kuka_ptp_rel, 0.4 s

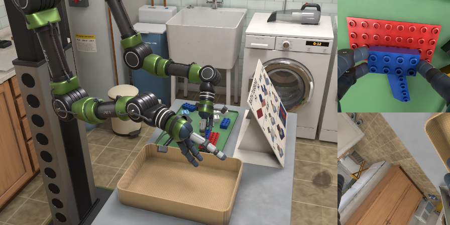R joints 18 6 105 -4 -29 -153, 676 -381 1058, 72 1 -69, -59 53 -60, 126, tips 0 -75 146, 12 74 147, -12 74 147. L joints -10 16 75 39 -83 99, 557 67 846, 0 0 -100, 3 -100 0, 57, tips 0 37 145, 12 -38 146, -12 -38 146. Torso joints 712. Base. Camera 871 -1201 1676, -30 82 -49, 94 33 -3

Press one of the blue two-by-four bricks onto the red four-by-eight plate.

L: PTP_REL {A1 -0.26, A2 -0.01, A3 -1.66, A4 -0.86, A5 1.63, A6 -0.83}
L: GRIP(42.3)
